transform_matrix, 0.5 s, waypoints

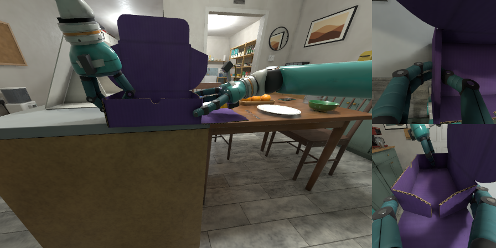R 536 -97 165, 4 96 -28, 100 -4 0, 126, tips 0 -75 145, 12 78 144, -12 76 145. L 543 108 166, 32 -8 -94, -6 -100 6, 3, tips 0 12 142, 12 -9 144, -12 -9 145. Base. Camera 194 -16 251, 91 -16 -38, -17 -98 0
right matrix: 0.010 0.999 0.042 0.536 0.279 -0.043 0.959 -0.097 0.960 0.002 -0.279 0.165; gripper: 0.126; thumb: 0.000 -0.075 0.145; index: 0.012 0.078 0.144; middle: -0.012 0.076 0.145
left matrix: 0.945 -0.063 0.321 0.543 -0.040 -0.996 -0.076 0.108 0.325 0.059 -0.944 0.166; gripper: 0.003; thumb: 0.000 0.012 0.142; index: 0.012 -0.009 0.144; middle: -0.012 -0.009 0.145
base: 0.000 0.000 0.000

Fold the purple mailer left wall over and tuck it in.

right matrix: 0.009 0.999 0.041 0.536 0.278 -0.042 0.960 -0.095 0.961 0.003 -0.278 0.166; gripper: 0.118; thumb: 0.000 -0.064 0.148; index: 0.012 0.073 0.146; middle: -0.012 0.064 0.150
left matrix: 0.946 -0.057 0.318 0.543 -0.045 -0.998 -0.045 0.106 0.320 0.029 -0.947 0.166; gripper: 0.000; thumb: 0.000 -0.009 0.131; index: 0.012 0.012 0.134; middle: -0.012 0.013 0.134
